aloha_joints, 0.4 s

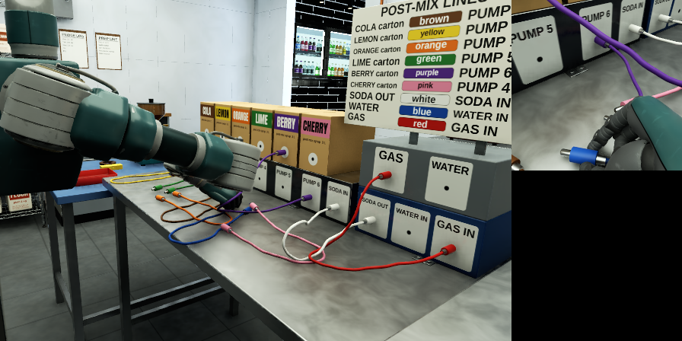R joints 70 -6 -99 85 -157 96 -23, 539 209 833, 45 39 -80, 65 -76 0, 2, tips 17 35 124, 18 60 126, 7 44 65, -10 41 58, -21 40 53. Torso joints 653. Base. Camera 47 -753 1195, 50 84 -23, 86 -51 3
[1.223, -0.103, -1.734, 1.481, -2.747, 1.674, -0.396, 0.02, 0.017, 0.035, 0.124, 0.018, 0.060, 0.126, 0.007, 0.044, 0.065, -0.010, 0.041, 0.058, -0.021, 0.040, 0.053, 0.653, 0.000, 0.000, 0.000]

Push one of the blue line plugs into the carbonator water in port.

[1.300, -0.089, -1.668, 1.586, -2.675, 1.784, -0.410, 0.00, 0.018, 0.046, 0.120, 0.017, 0.048, 0.121, 0.007, 0.044, 0.064, -0.010, 0.041, 0.056, -0.022, 0.041, 0.051, 0.653, 0.000, 0.000, 0.000]
